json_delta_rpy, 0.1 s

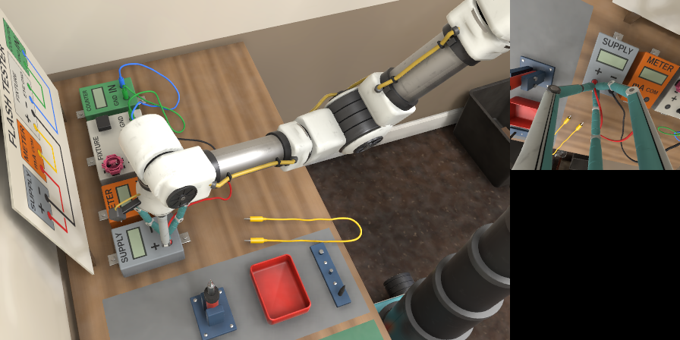R 569 -259 87, 2 -1 -100, -14 -99 0, 0, tips 0 -7 199, 5 4 200, -3 4 200. Base. Camera 577 194 981, -21 -51 -84, -95 31 5

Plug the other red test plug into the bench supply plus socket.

{"arm": {"position": {"x": -0.5, "y": 0.2, "z": -1.4}, "grip": 0.01, "thumb": {"thumb_x": 0.0, "thumb_y": 1.0, "thumb_z": -0.3}, "middle": {"middle_x": 1.0, "middle_y": -1.1, "middle_z": -0.6}}}
